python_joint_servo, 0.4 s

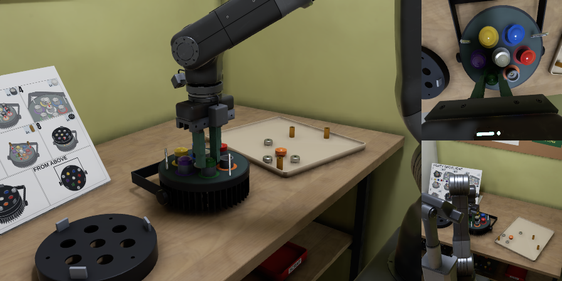R joints -27 24 95 0 61 32, 467 131 104, 0 0 -100, -9 -100 0, 28. Torso joints 401. Base. Camera -49 677 414, 64 -69 -34, -74 -67 -4
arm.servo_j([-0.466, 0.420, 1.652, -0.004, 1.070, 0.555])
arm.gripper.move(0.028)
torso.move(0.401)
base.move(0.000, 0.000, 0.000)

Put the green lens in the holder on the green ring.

arm.servo_j([-0.466, 0.423, 1.656, -0.005, 1.063, 0.555])
arm.gripper.move(0.040)
